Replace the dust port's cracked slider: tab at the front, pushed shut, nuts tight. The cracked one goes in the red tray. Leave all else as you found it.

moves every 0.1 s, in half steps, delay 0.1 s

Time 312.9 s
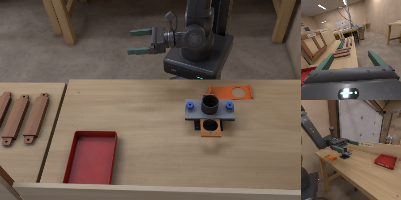C550 R470691475400507503504515599110e536607516

hold
B498504500
B492515500
B485528500
B479540500
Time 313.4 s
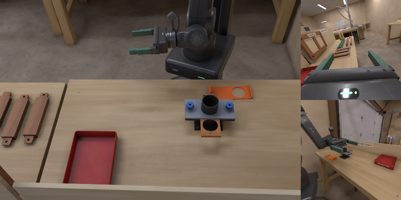C550 R473691475400507503504515599110e538607516

B475548500
B474550500
B476547500
B480539500
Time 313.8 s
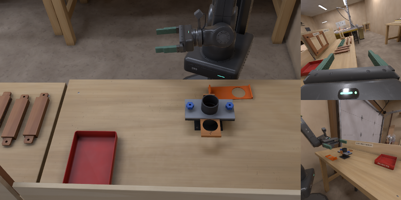C550 R497691476400507503504515599110e560607516

B485527500
B492513500
hold
hold
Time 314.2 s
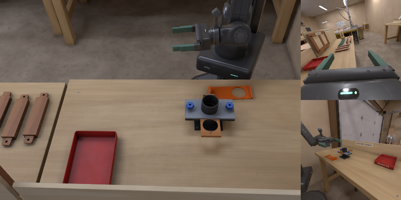C550 R509691477400507503504515599110e574607517

hold
hold
hold
hold
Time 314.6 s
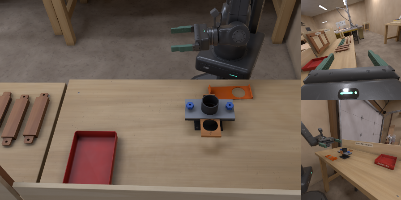C550 R508691476400507503504515599110e574607517

R501504487475502492460
R502510473448506484460
R504512459426512475460
R505514449412520470500
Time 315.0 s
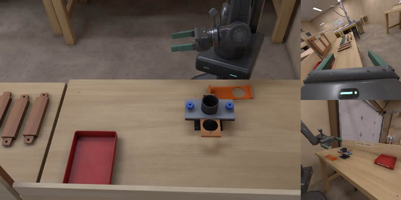C550 R508692473401516503509539592104e575607518

R508514446403526468460
R509514444403532468465
R509512444406540468500
R509512444407546466500
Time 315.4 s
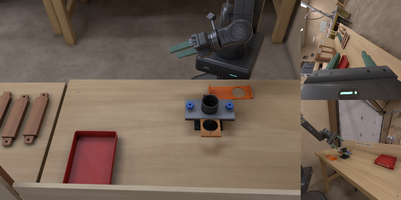C550 R510695461409541503539583541058e576607521

R508512446411552467500
R509512447414558467500
R511512448420564467500
R511512448423568467500
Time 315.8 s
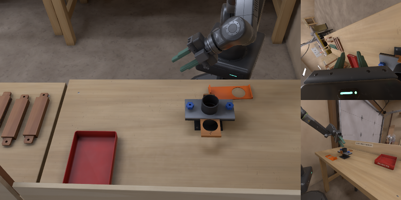C550 R512698449423564503559572465037e576607518

R510512450428574466500
R511512451434578466500
R513512452441582467500
R511512454447586467500
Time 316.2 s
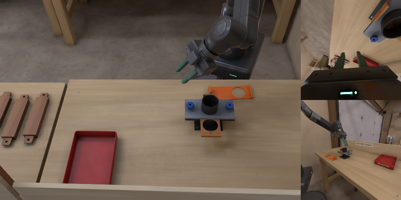C550 R514701438444583502534526410037e574608513

R511514457451590465500
R512516460455594466500
R513518461464596466500
R513520464472598465500
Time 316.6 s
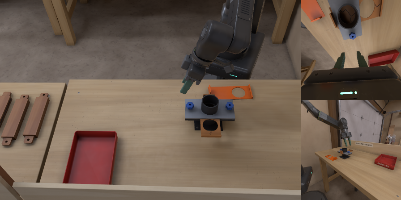C550 R517704428468595501469491405037e571610505

R511522470479598466500
R510524477485594468500
R508522485490576475500
R507520492495554482500
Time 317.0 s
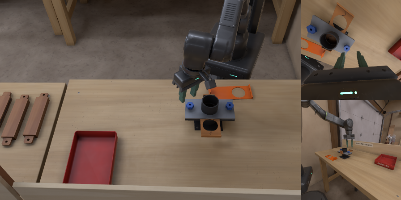C550 R519709422493600501413495450037e565614496

R506510500498528490500
hold
R500498503
R500500503500500500500
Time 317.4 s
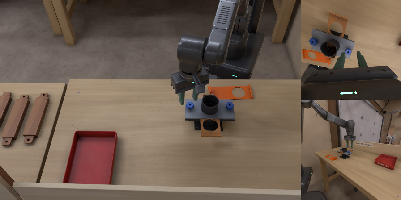C550 R520711421500600500406500467037e563615493

hold
R502502504
R508520512498500499500
R514540520
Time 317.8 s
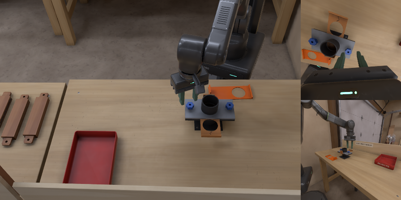C550 R520712421500600500406500467037e563615493

R512550516
R505550507
R502536501
R502518501
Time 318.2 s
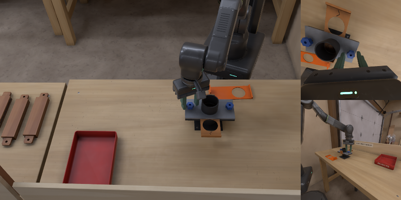C550 R522723424501600500406500467037e563616492

R502506501
hold
hold
R500498503500502500463
hold
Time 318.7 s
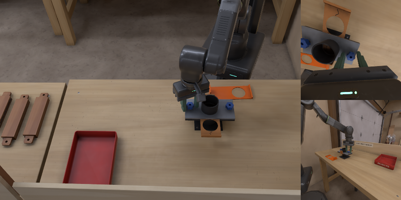C550 R522724424500600500406500467037e562616490

hold
hold
hold
hold
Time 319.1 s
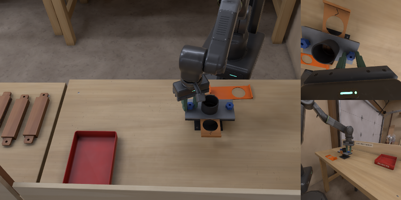C550 R522724424501600500405501468026e562616490

hold
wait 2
R500498500499450502500
R500498500500400500500
R500498500500380500500
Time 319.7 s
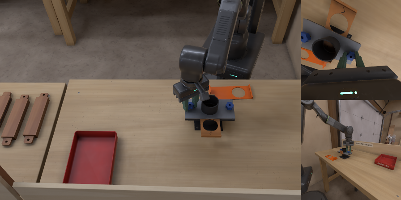C550 R522724424500600500416500446025e562616491

R499498502500380500500
R499498502500380500500
R499498502500380500500
R500498500500380500500
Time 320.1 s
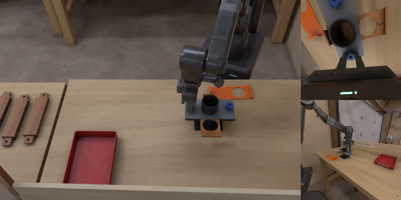C550 R522724424500600500489500401025e562616490

R500498500500380500500
R500498500500380500500
R500498500500380500500
R500496500500380500500
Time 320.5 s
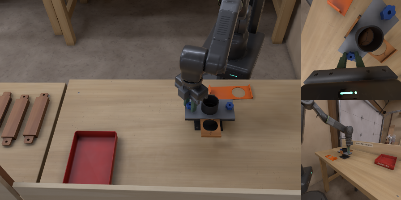C550 R522724424500600500570500429025e563616490

R500496500500380500500
R500496500500380500500
R500496500500380500500
R500496500500378500500
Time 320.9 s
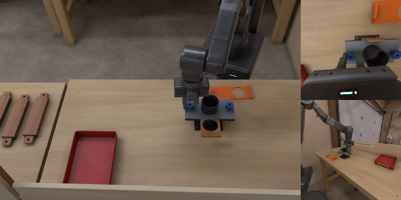C550 R522724424500600500600500510025e563616491

R500496500500378500500
R500496500500380500500
R500496500500380500500
R500496500500380500500
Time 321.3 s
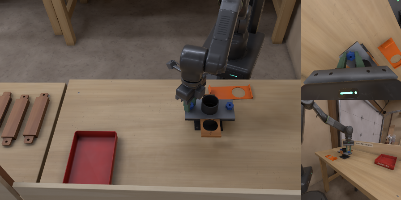C550 R522724424500600500554500584025e563616491

R500496500500380500500
R500496500500380500500
R500496500500380500500
R502496501500380500500
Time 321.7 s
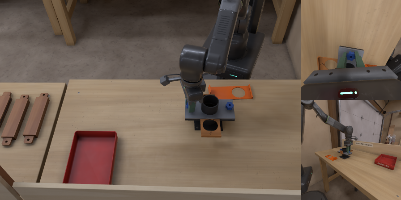C550 R522724424500600500469500595025e563616491

R502496501500388500510
R502496501500430500500
R500496500500474500500
hold
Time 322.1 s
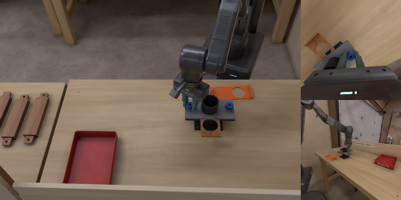C550 R522724424500600500418500557026e563616491

R500498503
hold
R500500503500508500500
R502498501500546500500
R502498501500590500500
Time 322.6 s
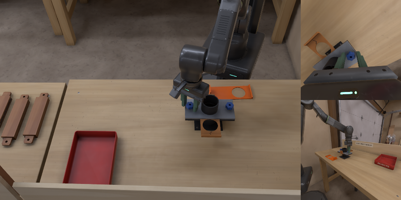C550 R522724424500600500419500559035e563616491

R500498503500610500500
R500500503500612500500
R502500501500614500500
R502498501500614500500
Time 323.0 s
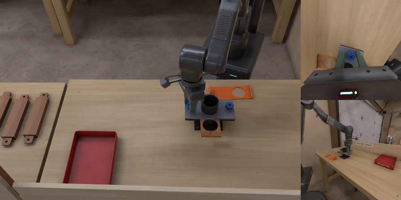C550 R521724424500600500479500598035e563616491

R500498503502614501500
R500498503502614501500
R502500501500614500500
R502498501500614500500
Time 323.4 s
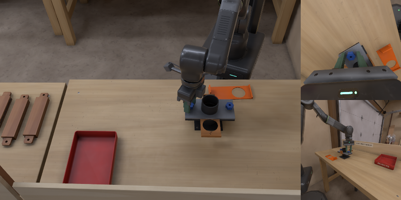C550 R522724424500600501560500580035e563616491

R500498503500614500500
R500498503500614500500
R502498501500614500500
R502498501500612500500
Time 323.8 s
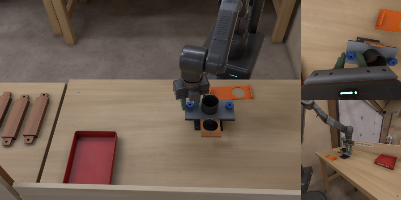C550 R522724424500600501600500508035e563616491

R502498501500612500500
R500498503500614500500
R500498503500614500500
R502500501500614500500
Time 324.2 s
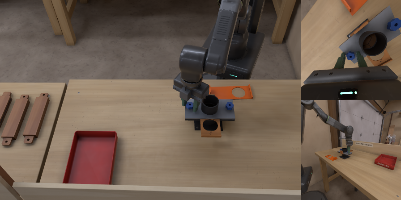C550 R522724424500600501573500431035e562616491

R502500501499614502500
R500498500499614502500
R500498503500614500500
R500498503500614500500
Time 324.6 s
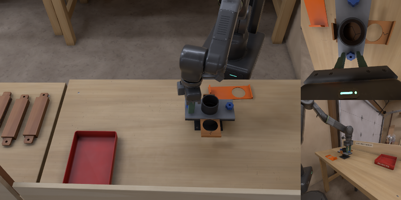C550 R522724424500600500497500400035e563616491

R502498501500614500500
R502498501500614500500
R502500501500614500500
R499500502500606500465
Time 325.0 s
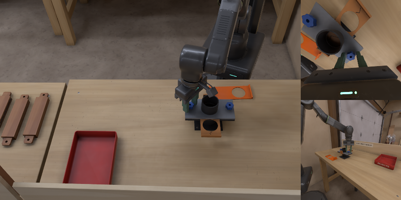C550 R522724424500600500423500436035e563616491

R499498502499566502500
R500498503499524502500
hold
hold
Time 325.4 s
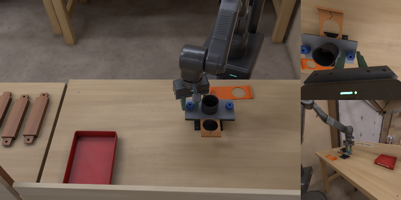C550 R521724424500600500402500482035e563616491

hold
R500498500500492500500
R500498500500450500500
R500498500500404500500
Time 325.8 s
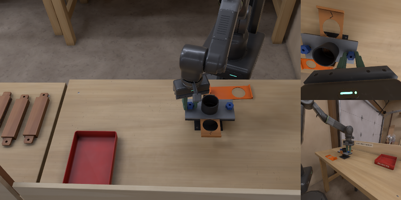C550 R522724424500600500402500480025e563616491

R500498500500384500500
R500498500500380500500
R502498501500378500500
R502498501500378500500
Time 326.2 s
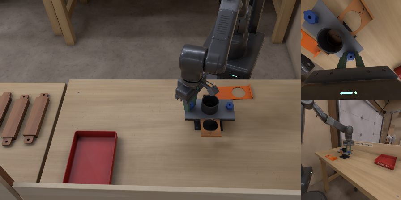C550 R522724424500600500444500417025e563616491

R502498501500378500500
R502498501500378500500
R502498501500378500500
R502498501500380500500
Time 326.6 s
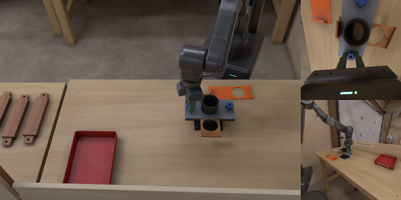C550 R522724424500600500531500405025e563616491

R500498503500380500500
R499498502500380500500
R499498502500378500500
R500498500500378500500
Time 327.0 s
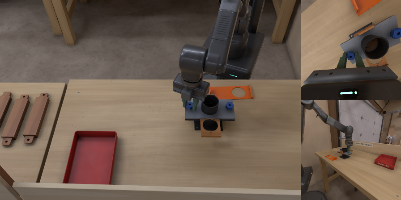C550 R522724424500600500593500464025e563616491

R502498501500380500500
R500498500500380500500
R500498500500378500500
R499498502500378500500
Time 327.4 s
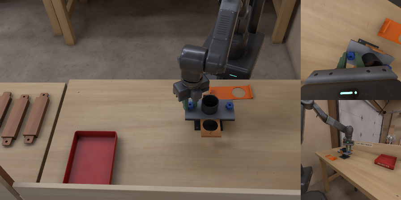C550 R522724424500600500586500551025e563616491

R499498502500380500500
R500498500500380500500
R500498500500380500500
R500498500500378500500
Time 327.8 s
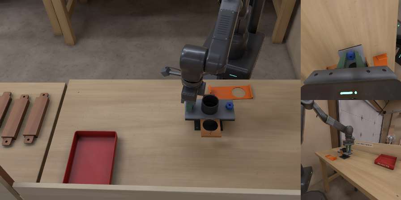C550 R522724424500600500514500599025e563616491

R500498500500378500500
R500498500500388500510
R500498500500430500500
R500498500500474500500
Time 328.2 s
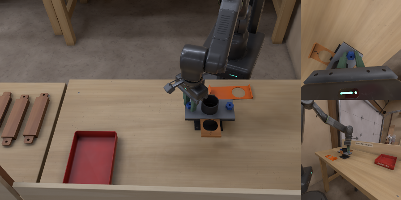C550 R522724424500600500433500574025e563616491

hold
hold
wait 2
R500498503
R500498506
